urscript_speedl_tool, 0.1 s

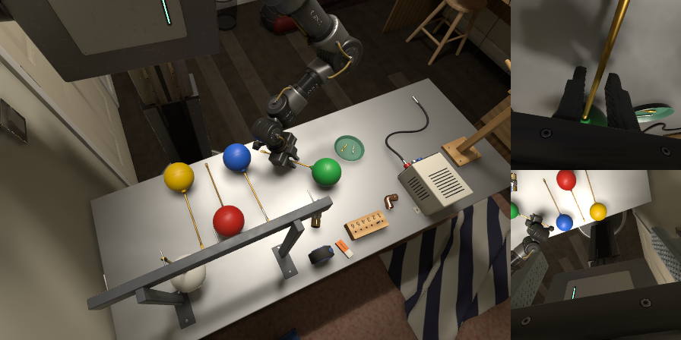R -217 142 241, 0 100 0, -96 0 -29, 110. L 157 890 476, 52 86 -4, 40 -20 89, 22. Camera 915, 2 90 44, 100 -2 0

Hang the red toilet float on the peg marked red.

speedl(in_tool([0.000, 0.000, 0.000, 0.00, 0.00, 0.00]), a=5) # right
rq_move(0) # right
speedl(in_tool([0.014, -0.015, -0.110, 0.00, 0.00, 0.00]), a=5) # left
rq_move(205) # left
